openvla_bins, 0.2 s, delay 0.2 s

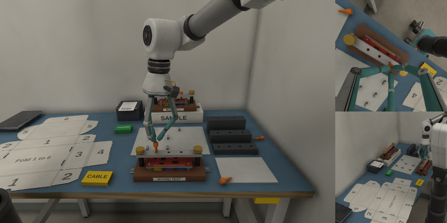R -37 79 581, -6 92 40, -100 -4 -6, 7, tips 0 -10 199, 8 4 200, -10 5 199. Base. Camera 435, -4 -91 -41

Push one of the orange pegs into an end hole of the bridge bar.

128 131 129 128 129 127 0 128 130 128 127 128 128 130 127 128 128 128 128
